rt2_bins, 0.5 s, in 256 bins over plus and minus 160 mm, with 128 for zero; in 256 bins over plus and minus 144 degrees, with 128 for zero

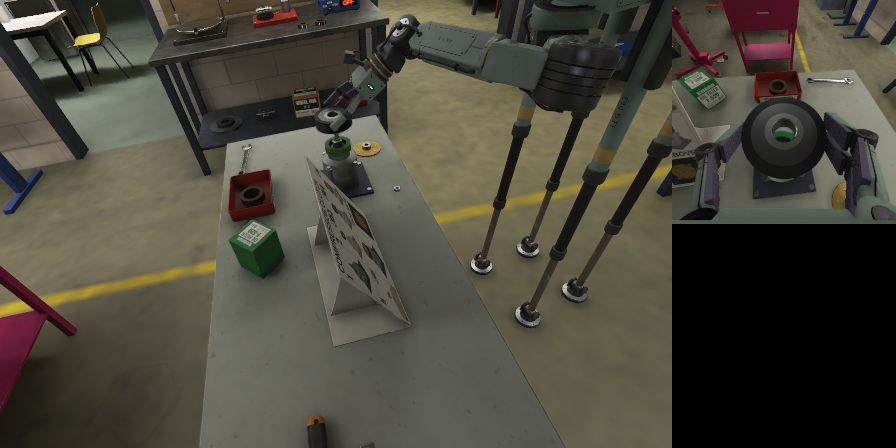R 736 -149 214, 73 -22 -64, -29 -96 0, 93. Base. Camera 984 651 638, -18 -70 -69, -93 35 -11

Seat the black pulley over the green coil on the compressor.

0 128 131 104 128 128 128 77 128 128 128
